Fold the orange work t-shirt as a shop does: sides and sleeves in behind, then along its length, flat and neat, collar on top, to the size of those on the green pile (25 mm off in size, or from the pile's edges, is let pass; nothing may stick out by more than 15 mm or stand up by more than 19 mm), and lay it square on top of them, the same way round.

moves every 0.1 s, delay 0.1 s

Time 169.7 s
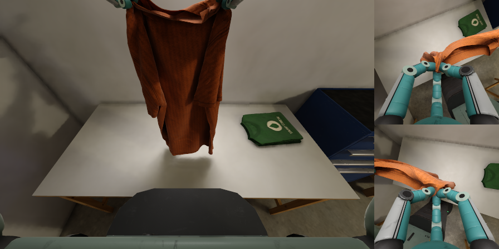C549 R518505338469585542589542482001t500488644i504504642m493503643e591492290 L469505339527587541594467508003t500511644i509497643m493497643e400491285 E500548

R496499520509482490500 L503498477492479489500
R495498519508482490500 L505499478491479489500
R494498519508482490500 L506499479491480489500
R492498519508482490500 L507499480491480489500
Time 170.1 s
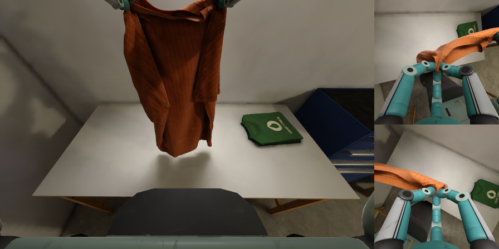C549 R517506346470585543595532505001t500488644i504504642m493503643e588492292 L469505332529587539584457533003t500511644i509497643m493497643e398491283 E500548

R490499518509482490500 L508499480491480490500
R489499517509482490500 L510498481491480490500
R488499516509482490500t500519489 L511498481491480490500
R487498515508482490500 L513498482491481490500
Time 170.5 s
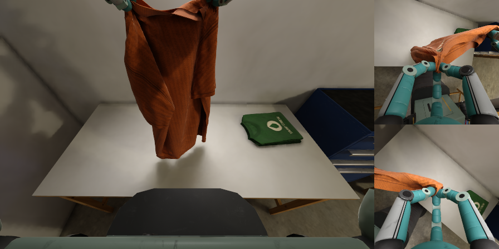C549 R514506352470584545594519527001t500488644i504504642m493503643e583492294 L472505326531588537569453555003t500511644i509497643m493497643e398491283 E500548

R486498514508483490500 L514499483492481490500
R485499513508483490500 L515499485492481490500
R485499512508483490500 L515499486491481490500
R484499510508483490500 L516499488491481491500
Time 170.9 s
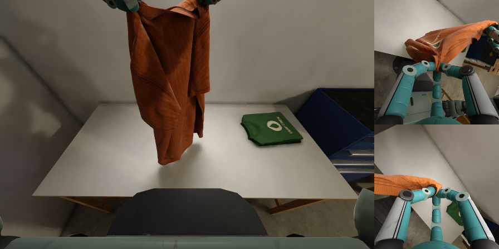C549 R509505358471584546588505546001t500488644i504504642m493503643e577491296 L476505321533587536549452573003t500511644i509497643m493497643e399490283 E500548

R484499509508483490500 L516499489491481491500
R483499508508484490500 L517499490491481491500
R483499507507484490500 L517498490491482491500
R483498506507485491500 L517499492492482492500
